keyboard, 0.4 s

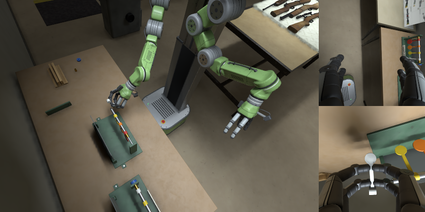R -172 847 489, -64 65 -40, 40 -16 -90, 2, tips 19 -10 129, 18 8 129, -18 9 129, -18 -9 129. L 453 688 300, -17 86 -48, -79 -41 -46, 126, tips 18 74 147, 18 -74 147, -18 -74 147, -18 74 147. Base. Camera 948, 10 86 50, 99 -12 0

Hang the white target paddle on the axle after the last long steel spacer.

R> d2 f10 s15 i4 q6 j5 x2
